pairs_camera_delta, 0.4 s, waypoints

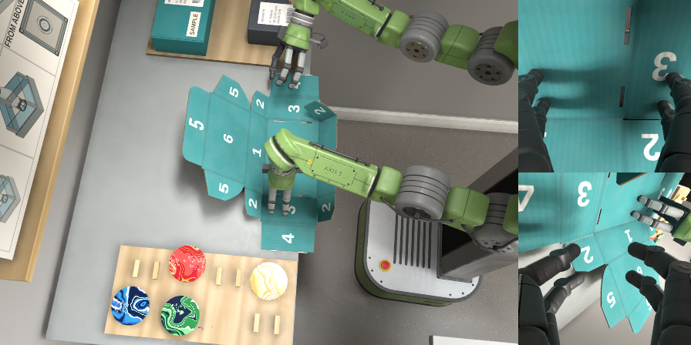R 63 -255 1358, -31 89 34, 23 42 -88, 50, tips 19 -33 147, 18 33 147, -18 33 147, -18 -33 147. L 57 34 1341, 0 34 94, -9 94 -34, 126, tips 18 74 146, 18 -74 146, -18 -74 146, -18 73 146. Base. Camera 1287, 0 -34 -94

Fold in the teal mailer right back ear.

R: position x=-63 y=+19 z=+39 rotation rx=+0.3 ry=-6.6 rz=+2.8 grip=+1 thumb thumb_x=+1 thumb_y=+0 thumb_z=+0 index index_x=+0 index_y=+0 index_z=+0 middle middle_x=+0 middle_y=+0 middle_z=+0 ring ring_x=+0 ring_y=+0 ring_z=+0 | L: position x=+2 y=+6 z=+14 rotation rx=+0.2 ry=+0.4 rz=+0.4 grip=-9 thumb thumb_x=-2 thumb_y=-8 thumb_z=+3 index index_x=+0 index_y=+7 index_z=+3 middle middle_x=+0 middle_y=+5 middle_z=+2 ring ring_x=+0 ring_y=-5 ring_z=+2
